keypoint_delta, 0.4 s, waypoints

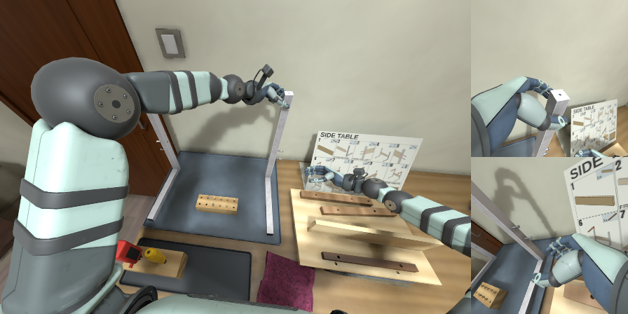R 300 525 371, -96 28 1, 9 26 96, 50, tips 13 8 104, 17 71 105, 4 71 105, -10 71 102. L 161 256 476, 88 47 -10, -12 0 -99, 50, tips 13 -8 104, 20 -70 105, 5 -71 105, -8 -34 55. Base. Head 6 48. Camera 699, 0 74 67, 100 0 0

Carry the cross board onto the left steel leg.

R581457381538589500549575511t500500500i500501500m500500500r500500500 L418472496490500478505500484t500499500i500500500m500500500r500500499 B500500500
